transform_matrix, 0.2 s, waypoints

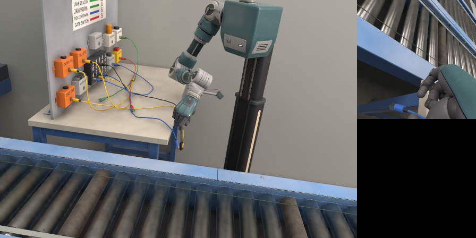R 378 59 872, 5 -19 -98, 87 49 -5, 15, tips 17 26 107, 17 68 108, 6 43 74, -10 40 66, -21 39 60. Base. Camera 1139 989 1486, -56 -71 -43, -81 58 9
matrix: -0.491 0.870 0.055 0.378 0.851 0.492 -0.187 0.059 -0.189 -0.045 -0.981 0.872; gripper: 0.015; thumb: 0.017 0.026 0.107; index: 0.017 0.068 0.108; middle: 0.006 0.043 0.074; ring: -0.010 0.040 0.066; little: -0.021 0.039 0.060
base: 0.000 0.000 0.000

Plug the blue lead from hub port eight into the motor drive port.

matrix: -0.487 0.854 0.183 0.379 0.807 0.520 -0.280 0.062 -0.334 0.011 -0.943 0.857; middle: 0.006 0.043 0.075
